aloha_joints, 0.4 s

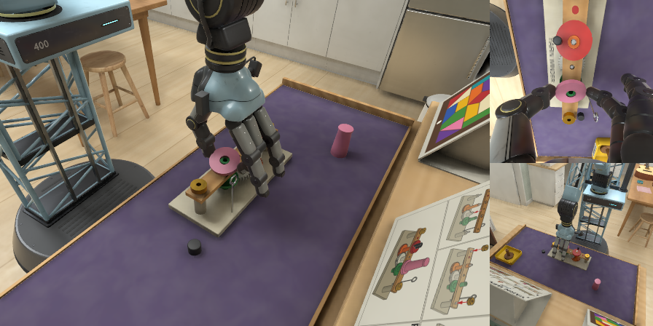R joints 10 35 3 107 -3 38 -1, 694 -83 905, 1 0 -100, 100 -8 1, 53, tips 0 -39 176, 30 95 176, 0 37 178, -30 98 175. Torso joints 492. Camera 934 -464 1277, -35 67 -65, 87 49 4
[0.171, 0.607, 0.052, 1.871, -0.049, 0.660, -0.011, 0.35, 0.000, -0.039, 0.176, 0.030, 0.095, 0.176, 0.000, 0.037, 0.178, -0.030, 0.098, 0.175, 0.492]

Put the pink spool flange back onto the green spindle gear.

[0.170, 0.620, 0.051, 1.871, -0.050, 0.646, -0.011, 0.25, 0.000, -0.033, 0.175, 0.030, 0.095, 0.176, 0.000, 0.028, 0.176, -0.030, 0.098, 0.176, 0.492]
